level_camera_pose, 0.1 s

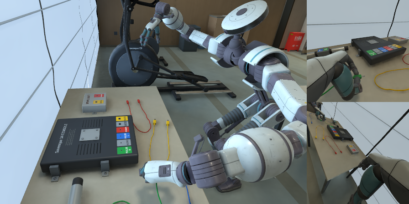R 2 345 1528, 0 100 0, -73 0 -68, 119, tips 21 -14 152, 30 130 154, 6 130 154. L 37 587 522, -4 86 51, 100 2 4, 0, tips 24 -43 133, 27 -70 135, 9 -56 78. Base. Camera 635, 2 48 88, 100 -5 0
R501586632500600500427500432119t500500500i500500500m500500500 L509647380496586551600502504000t500500500i500500500m500500500 B500500500

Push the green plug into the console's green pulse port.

L505643384494594535600506501000t502491497i502509496
